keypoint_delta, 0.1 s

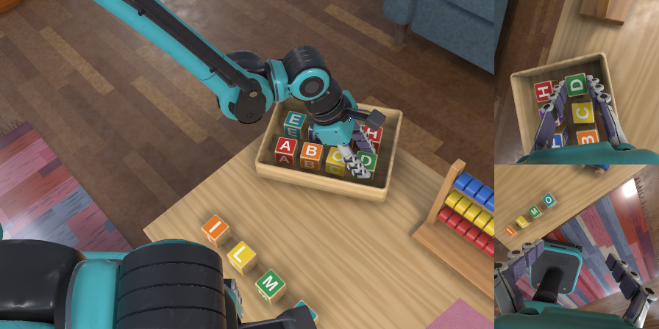R -82 545 89, 0 100 0, -5 0 -100, 116. L 139 763 501, 42 90 -6, -31 8 -95, 38. Camera 1264, -10 83 55, 99 11 0

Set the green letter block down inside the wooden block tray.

R500500500500500500500500500 L501501500494501486504499515
